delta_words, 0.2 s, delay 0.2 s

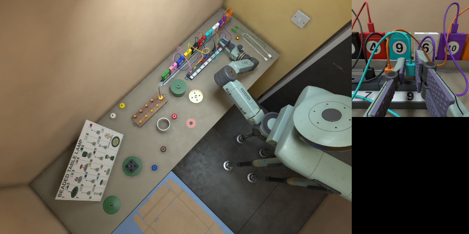R 340 1365 843, -72 8 69, 69 0 72, 16. Base. Camera 1440, 1 97 23, 100 -1 0

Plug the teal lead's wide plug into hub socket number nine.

R right 1 down 13 near 1 tipnear 1 close 16 B500500500
